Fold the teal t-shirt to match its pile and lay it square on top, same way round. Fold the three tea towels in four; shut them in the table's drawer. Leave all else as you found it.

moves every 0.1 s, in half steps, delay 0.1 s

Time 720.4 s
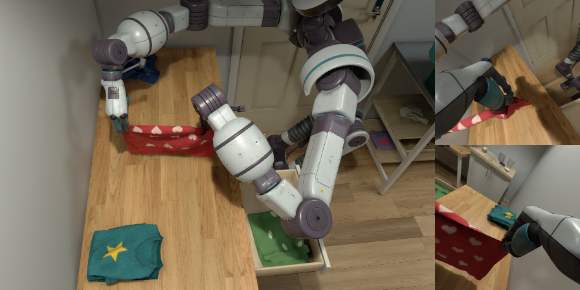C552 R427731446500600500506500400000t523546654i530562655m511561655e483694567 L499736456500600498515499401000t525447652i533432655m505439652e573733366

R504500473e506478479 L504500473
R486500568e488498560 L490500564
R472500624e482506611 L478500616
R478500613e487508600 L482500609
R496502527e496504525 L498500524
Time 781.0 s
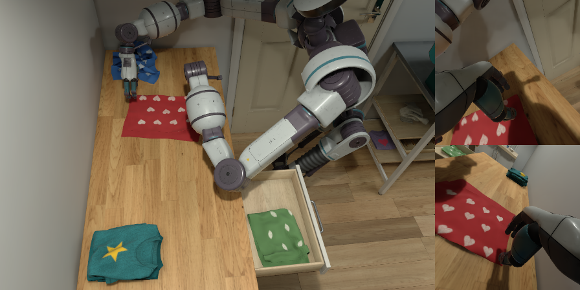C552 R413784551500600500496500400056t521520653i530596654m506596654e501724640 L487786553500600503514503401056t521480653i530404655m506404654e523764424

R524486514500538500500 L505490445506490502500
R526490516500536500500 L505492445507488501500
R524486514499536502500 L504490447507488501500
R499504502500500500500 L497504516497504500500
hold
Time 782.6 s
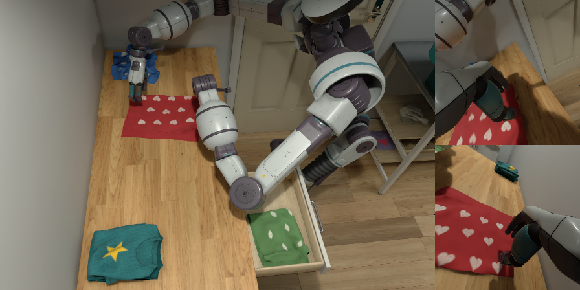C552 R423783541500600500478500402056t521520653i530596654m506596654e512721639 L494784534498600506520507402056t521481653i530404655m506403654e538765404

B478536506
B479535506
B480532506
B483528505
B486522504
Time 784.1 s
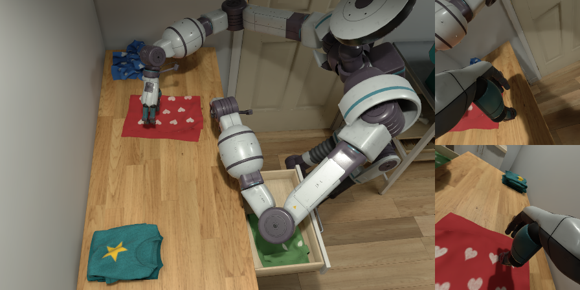C552 R440783512500600500481500402056t521520653i530596654m506596654e526721612 L511784506498600507523507403056t521481653i530404655m506403654e559765378

R502500517500512500500 L483504515504496501500
R508498532500524500500 L465506528509492502500
R509496543500530500500 L456508536509490502500
R509496543499532502500 L454508538507490503500
R507498542499532502500 L456508536509490505500
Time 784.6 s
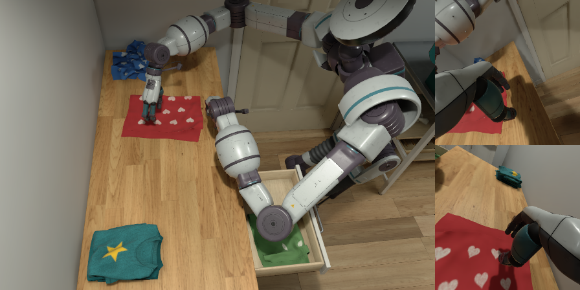C552 R441782517500600501468501405056t521520653i530596654m506596654e530720618 L506785511497599511527511404056t521481653i530404655m506403654e558767381

R509498540498530499500 L454508535510488503500
R507498539498530499500e530484537 L457508535510488503500
R507498539500530500500e528480535 L458510533509490505500
R507498539500532500500 L468512523506494505500
R508500538500532500500 L478514511
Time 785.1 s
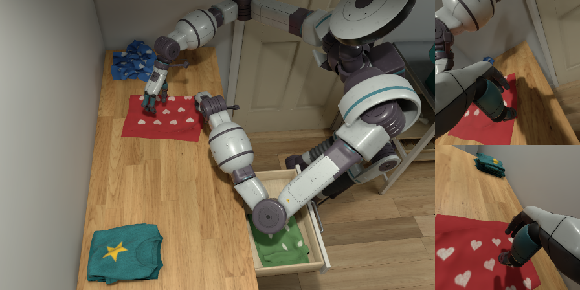C552 R443782527500600500443500418056t521520653i530596654m506596654e537716628 L494787521493598518536519409056t521481653i530404655m506403654e556771390

R510498536500532500500 L482514503
R510498536502532501500 L485514503
R508498535502532501500 L485514503
R507500536500530500500 L483516502
R507500536500530500500 L483516502
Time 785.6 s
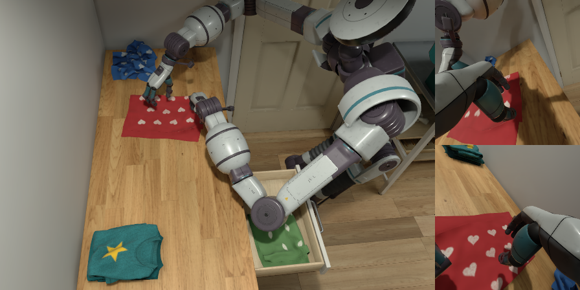C552 R445781537500600500422500437056t521520653i530596654m506596654e544715635 L489791522492598519536521409056t521481653i530404655m506403654e555773392

R508500538500532500500 L486516502
R506498533500530500500e519494515 L492516501
R506500533503526500500e514492511 L497516500
R503500531502524501500e512494510 L500518500
R503502528500522500500 L500520500
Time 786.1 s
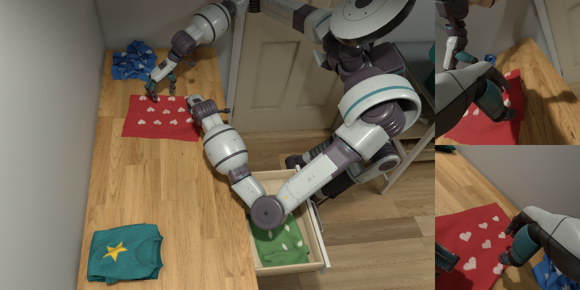C552 R447781545500600499409500458056t521520653i530596654m506596654e550713640 L486794523492598519536521409056t521481653i530404655m506403654e555773394

R502500520500514500500
hold
L500500500
hold
hold
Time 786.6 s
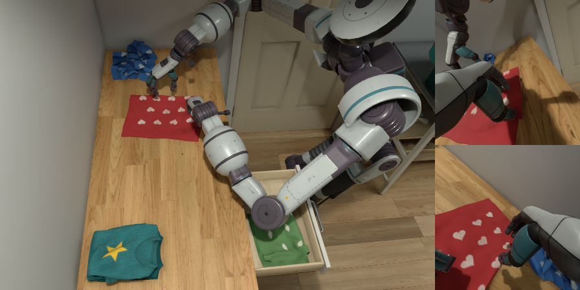C552 R447781550500600500405500469056t521520653i530596654m506596654e552713642 L486797523492598519536521409056t521481653i530404655m506403654e556774394

L500502500
hold
L500504500
L500504500
L500504500
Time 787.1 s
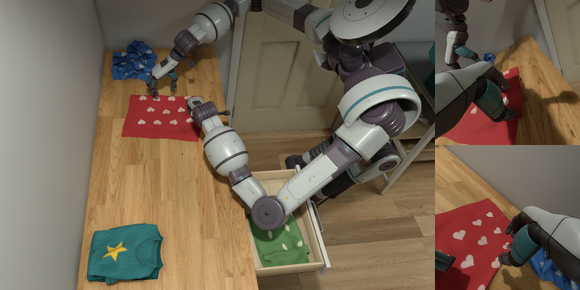C552 R447781550500600500405500469056t521520653i530596654m506596654e552713641 L486798523492598519536521409056t521480653i530404655m506403654e556775394

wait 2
L498504499
L496504492
L494504485
L494504482
L494504482
L495504483
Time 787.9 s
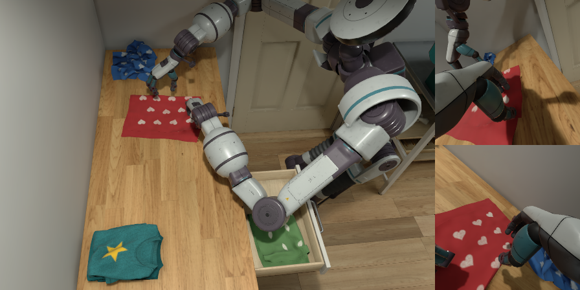C552 R447781550500600500405500469056t521520653i530596654m506596654e552713641 L485798521492598519537520409054t522479653i530404655m506403654e557774392

L495504483t499503500
L494504485
L493506484t499504500
L494506482
L494504482t499505501
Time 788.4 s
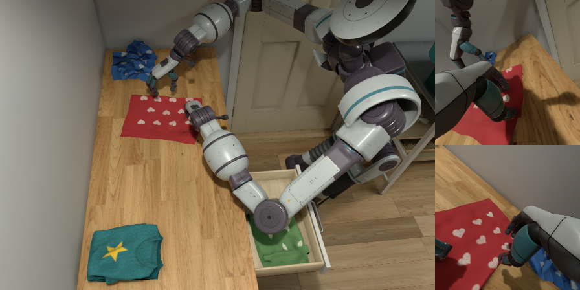C552 R447781550500600500405500469056t521520653i530596654m506596654e552713641 L484798517492598519537521409054t522478653i530404655m506403654e558774390

L494506482
L494506482t499506501
L494506482t498505500
L496506486t498506500
hold
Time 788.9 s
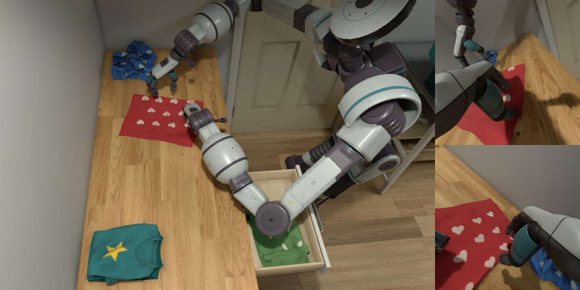C552 R448781550500600500405500469056t521520653i530596654m506596654e552713641 L483798513492598519537520409055t522479653i530404655m506403654e559773387

Lt498505500
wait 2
L500490500498496499500t500499500i500502500
L501480498498492499500t500494499i500505499m500502499
L500470500498492499500t501498500i500502500m500501500
L500472500497490497500i500499500
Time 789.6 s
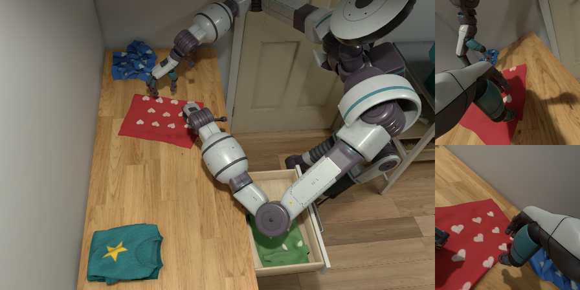C552 R447781550500600500405500469056t521520653i530596654m506596654e552713641 L483796512492598518539519410054t521480653i530406655m506404654e558772387

L498478499497482497500
L497490497497472497500t500501500
L494496495497466497500
L494496495495466496500
L497498495495466496500
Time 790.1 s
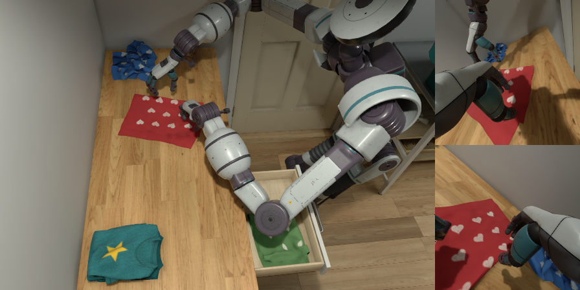C552 R447781550500600500405500469056t521520653i530596654m506596654e552713641 L482792511492599514556516419054t522479653i530405655m506404654e558773388

L495498496497468497500
L494498495497468497500
L494498495495466496500
L497498495495466496500
L495498496495466496500
